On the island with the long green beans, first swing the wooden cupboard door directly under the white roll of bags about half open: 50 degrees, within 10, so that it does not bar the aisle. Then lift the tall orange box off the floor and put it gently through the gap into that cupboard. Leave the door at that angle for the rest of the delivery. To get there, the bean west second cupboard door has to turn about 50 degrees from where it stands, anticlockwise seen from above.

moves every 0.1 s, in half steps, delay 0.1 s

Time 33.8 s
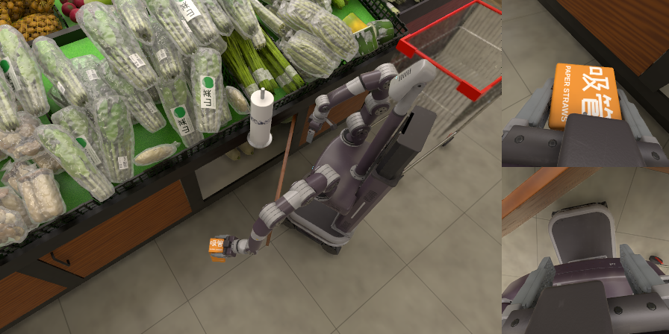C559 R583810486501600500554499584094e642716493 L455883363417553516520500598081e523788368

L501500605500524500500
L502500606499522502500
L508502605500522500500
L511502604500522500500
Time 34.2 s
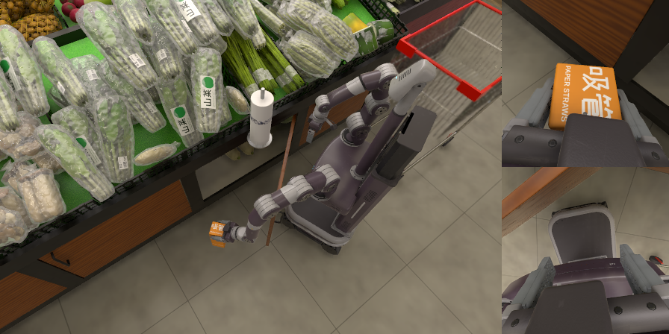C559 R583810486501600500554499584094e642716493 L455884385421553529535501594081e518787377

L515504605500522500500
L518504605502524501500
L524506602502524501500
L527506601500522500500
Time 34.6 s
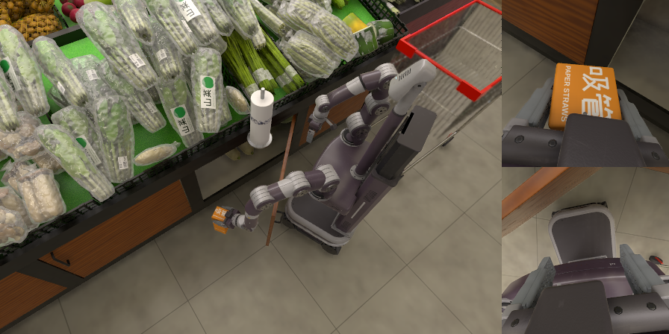C559 R583810486501600500554499584094e642716493 L459886407427553542550501586081e514787387

L528506600500522500500
L532508598500522500500
L535508597502522501500
L538508597502522501500
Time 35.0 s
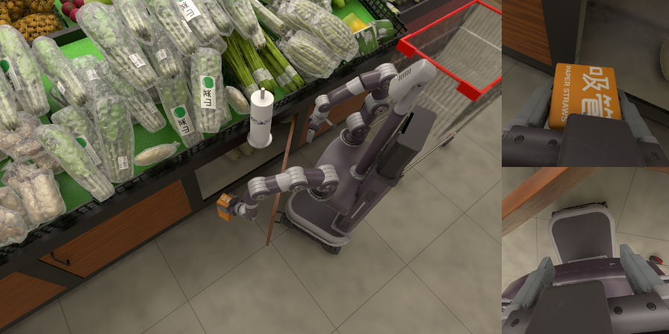C559 R583810486501600500554499584094e642716493 L465888429434553553563501578081e511789399

L539510595500522500500
L539510592500522500500
L531510582500518500500e492512558
L521508568500514500500e494512551
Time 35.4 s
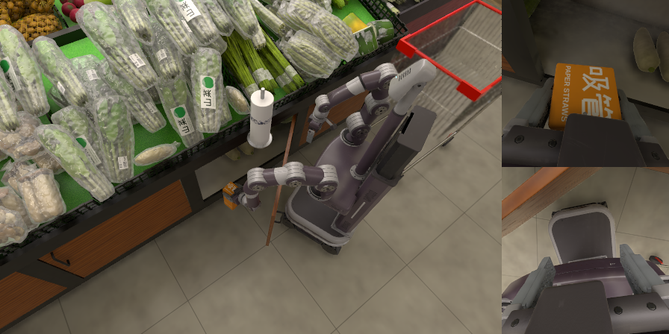C559 R583810486501600500554499584094e642716493 L472891448443553562574501567081e509792412

L510506548e498508538
L500502532500504500500e497506525
L500498514
hold
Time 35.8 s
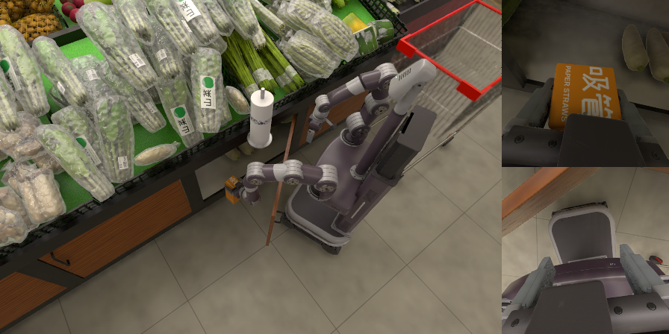C559 R583810486501600500554499584094e642716493 L473893456445553565577501564081e509793419

hold
L500496500
L499496502502500501500
L494496508
L489498516
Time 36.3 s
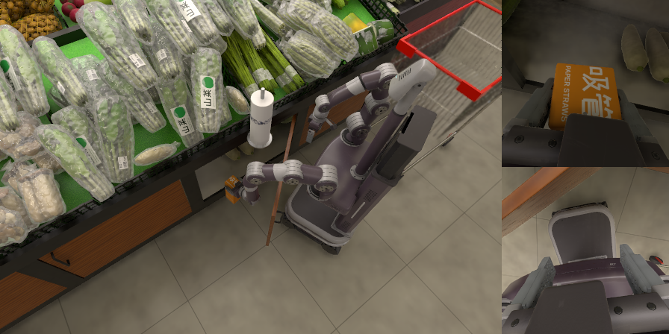C559 R583810486501600500554499584094e642716493 L473893456445553565577500564081e509793419

L480498530
L469498544
L459498556
L452500566
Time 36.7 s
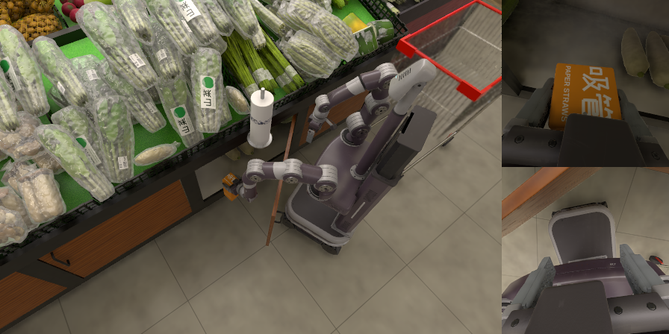C559 R583810486501600500554499584094e642716493 L467893464445553565577500564081e509795426

L451500571
L450500572500500500500
L450502570
L453506565
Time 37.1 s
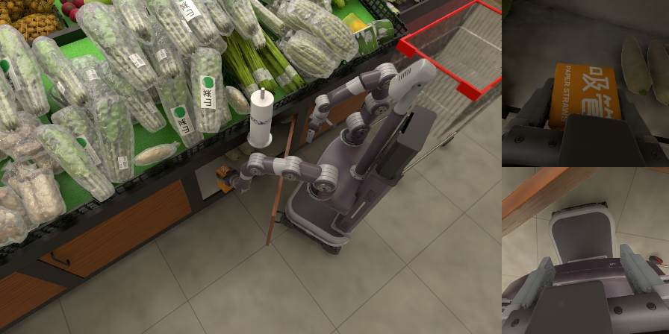C559 R583810486501600500554499584094e642716493 L456894479446553565577500564081e511799436

L463508554
L472508541
L481510528
L488512514
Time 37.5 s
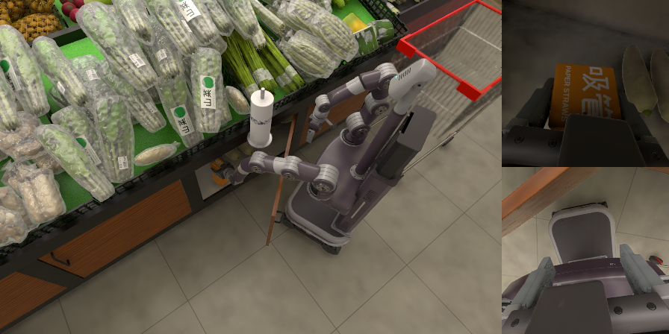C559 R583810486501600500554499584094e642716493 L448896490446553565577500564081e513807441

L495508507
L499506502
hold
hold
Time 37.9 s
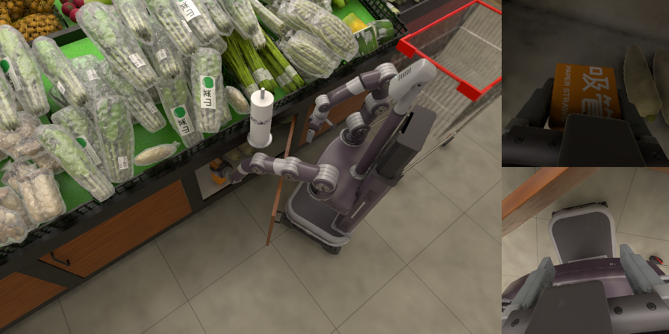C559 R583810486501600500554499584094e642716493 L447899492445552565577500564081e514810441

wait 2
L503498499
L503502499
L502504501
L500506500
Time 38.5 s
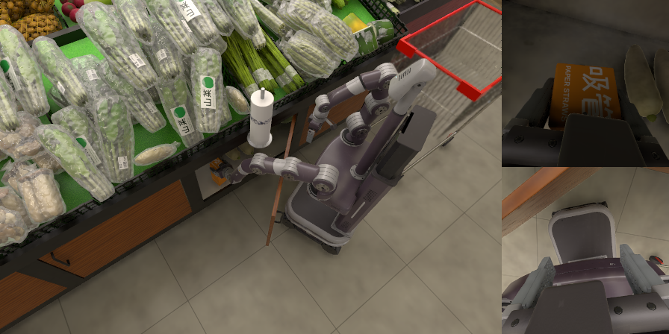C559 R583810486501600500554499584094e642716493 L447899491445552565577500564081e514811441

L500506500
L501504498
L503504499
L503508499
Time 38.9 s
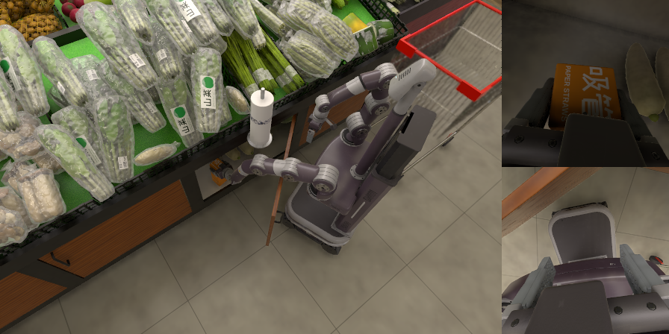C559 R583810486501600500554499584094e642716493 L447901491445552565577500564081e514813441

L501496498
hold
L500496500
hold
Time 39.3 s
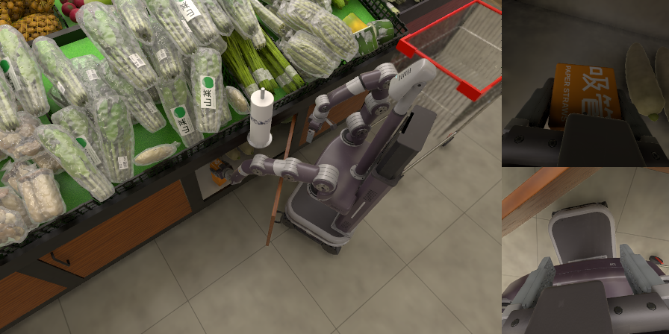C559 R583810486501600500554499584094e642716493 L447901491445553565577500564081e514812441

L502496501
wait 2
L501498498
L500500500500500500513
hold
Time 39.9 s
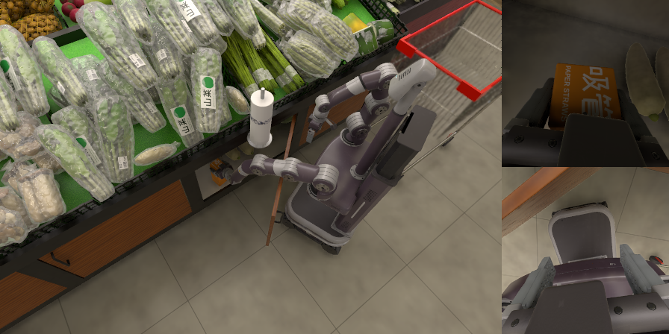C559 R583810486501600500554499584094e642716493 L447901491445553565577500564086e514813441

hold
hold
L503498499
L505496496
L507494493
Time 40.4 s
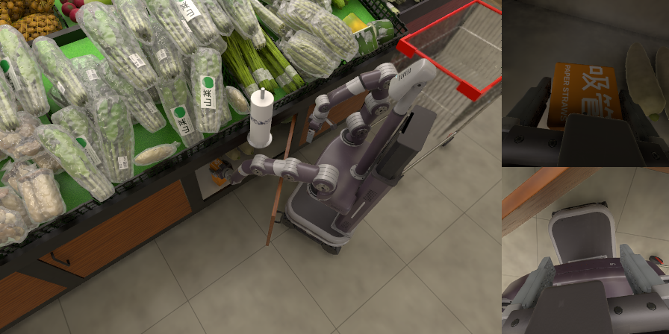C559 R583810486501600500554499584094e642716493 L447901491445553565576500564094e514812441

L511490488
L515486481
L525482471
L536478459
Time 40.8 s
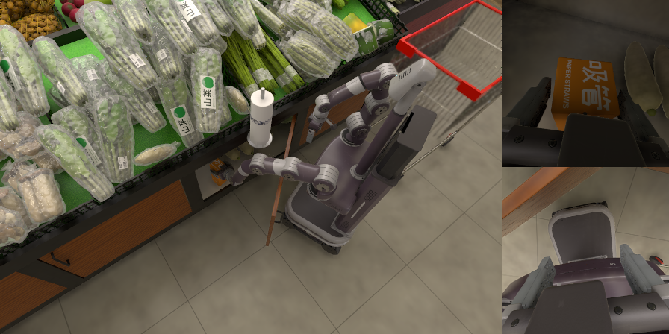C559 R583810486501600500554499584094e642716493 L451899487445553565576500564094e513807440

L544476447
L551476440
L554476435
L555476434
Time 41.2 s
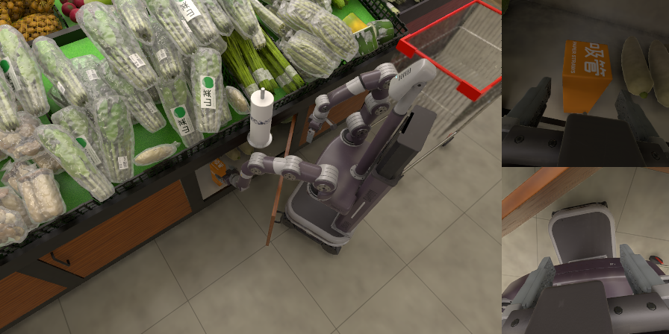C559 R583810486501600500554499584094e642716493 L461894475445553565576500564094e510797433

L555480434
L553482437
L546484447
L538488458
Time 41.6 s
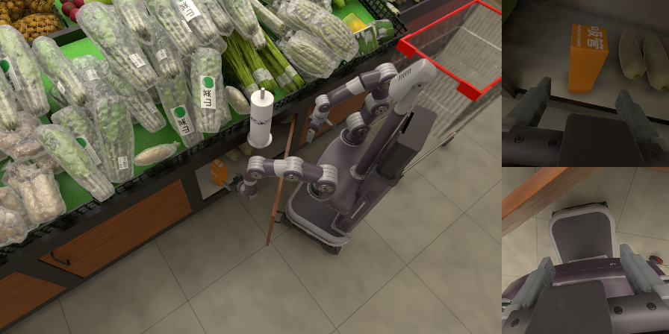C559 R583810486501600500554499584094e642716493 L472891462445553565577500564094e510791424

L528492470
L516494480
hold
hold
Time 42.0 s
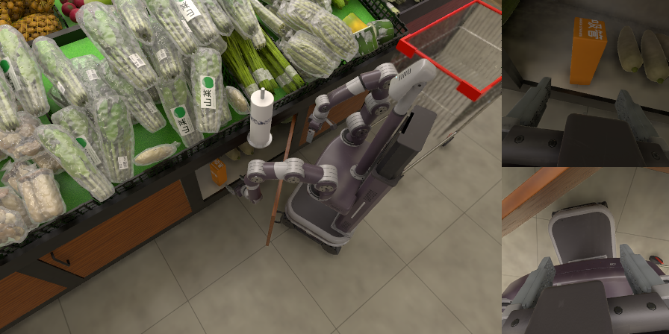C559 R583810486501600500554499584094e642716493 L476890457446553565577500564094e509790419

hold
hold
hold
hold
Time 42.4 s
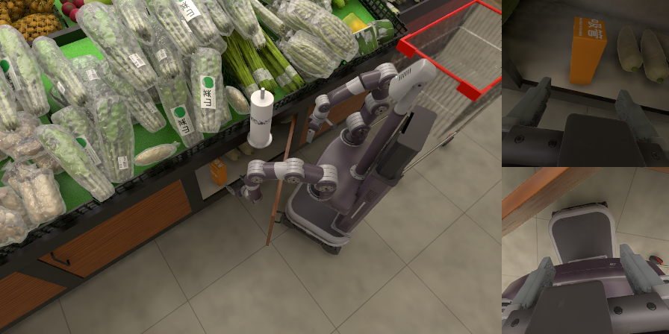C559 R583810486501600500554499584094e642716493 L476890457446553565577500564094e509790419

hold
hold
hold
hold
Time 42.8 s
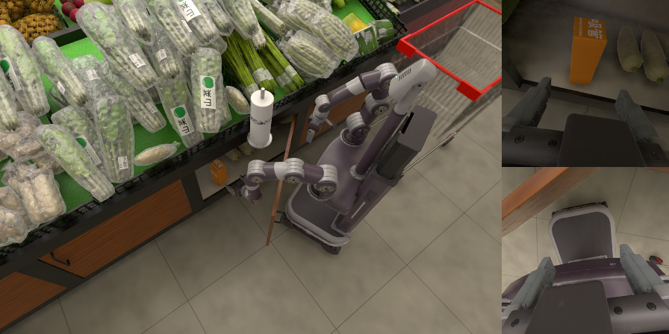C559 R583810486501600500554499584094e642716493 L476890457446553565577500564094e509790419

done
